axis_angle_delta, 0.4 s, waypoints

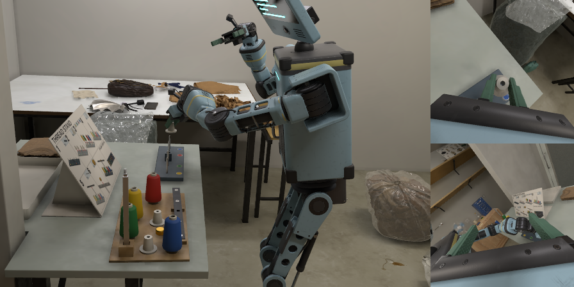R 325 -306 510, 48 87 -13, 77 -49 -41, 110. L 536 -201 139, 48 -42 -77, -66 -75 0, 26. Base. Camera 267 1682 724, 3 -94 -33, -100 -5 5

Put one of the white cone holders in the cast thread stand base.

right position: 0.0 0.0 0.0
left position: 0.7 -0.6 -1.5; rotation: -0.70 -0.47 -0.53 0.1; gripper: 0.0
